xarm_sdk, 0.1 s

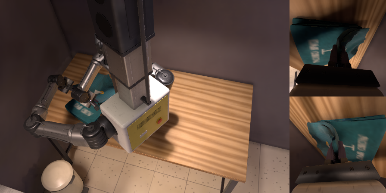R 388 49 171, 8 -45 -89, -16 87 -46, 8. L 590 88 171, 8 -45 -89, 16 -88 45, 7. Base. Camera -587 410 1450, 48 -38 -79, -69 -73 -6
right.set_servo_cartesian([387.9, 49.0, 170.6, -152.7, 0.0, -169.8])
right.set_gripper_position(72)
left.set_servo_cartesian([589.8, 88.2, 171.4, 153.0, 0.1, 10.4])
left.set_gripper_position(67)
base.move(0.0, 0.0, 0.0)

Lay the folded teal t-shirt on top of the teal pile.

right.set_servo_cartesian([386.0, 60.3, 158.6, -152.4, 0.4, -169.8])
right.set_gripper_position(50)
left.set_servo_cartesian([587.5, 98.6, 159.4, 153.0, 0.1, 10.4])
left.set_gripper_position(44)
base.move(-0.1, 0.1, 0.0)
